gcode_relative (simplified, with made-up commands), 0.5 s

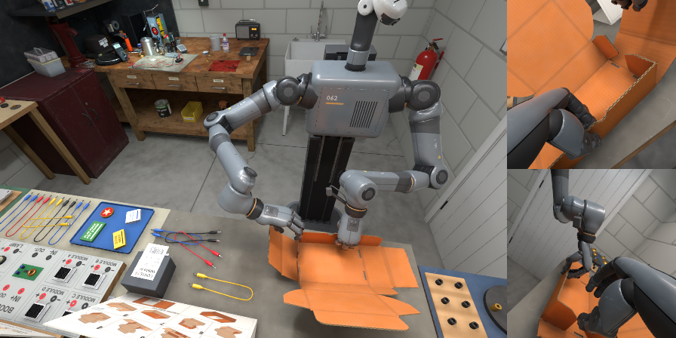R 494 -177 143, 2 35 -94, 4 94 35, 36, tips 17 21 123, 26 73 124, 6 74 124, -15 74 121. L 448 2 45, -23 -1 -97, -97 8 23, 0, tips 17 -36 123, 24 -51 124, 6 -49 123, -12 -46 120. Base. Camera 920 -190 831, -70 -15 -70, -16 99 -4

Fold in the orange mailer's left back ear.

T1 G91 G1 X-6.7 Y31.6 Z-38.2 A-17.2 B1.5 C4.3 S32.1
T1 M100 (thumb) -0.3 2.5 -0.2
T1 M100 (index) -0.2 -1.0 0.3
T1 M100 (middle) 0.0 -1.4 0.0
T1 M100 (ring) 0.0 -1.0 0.0
